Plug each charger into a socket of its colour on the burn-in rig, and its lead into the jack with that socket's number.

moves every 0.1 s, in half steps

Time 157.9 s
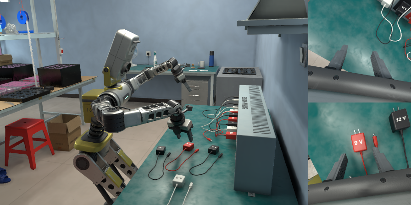C515 R539631558529587541582500442058e463583496 L559599690555584502504500400054e486580740

hold
hold
R506516508
R511534516
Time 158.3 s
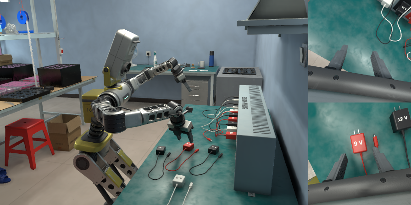C515 R539633559529587541582500442058e464583496 L559599690555584502504500400054e486580740

R513542521e522504509
R513542521
R513536519
R511530514
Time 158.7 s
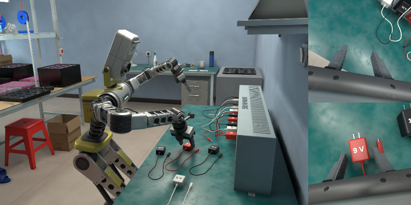C515 R542642564529587541582500442058e469585498 L559599690555584502504500400054e486580740

R506518508
R502508504500500498460
R502504502500500498460
R500502500500500500460
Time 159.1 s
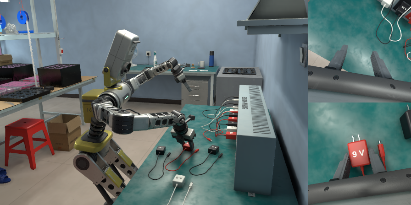C515 R543645565529587541582499442039e471586499 L559599690555584502504500400054e486580740

R500502500500500500490
R500502500500500500490
R500502500500500500490
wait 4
R498478488500502500500
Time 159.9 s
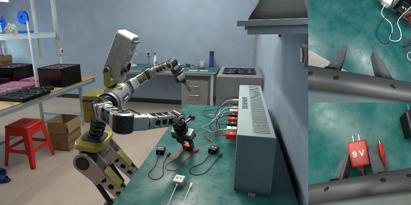C515 R543645565529587541582500442039e471586499 L559599690555584502504500400054e486580740

R497452474500506500500
R506428456500526500500
R518422439500548500500e466466489
R535428419500568500500
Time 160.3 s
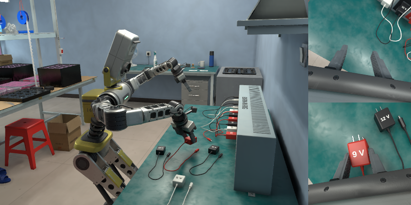C515 R545630553539587532564500423039e465581496 L559599690555584502504500400054e486580740

R548442406500580500500
R558462400500586500500
R562480398500586500500
R564502400500582500500
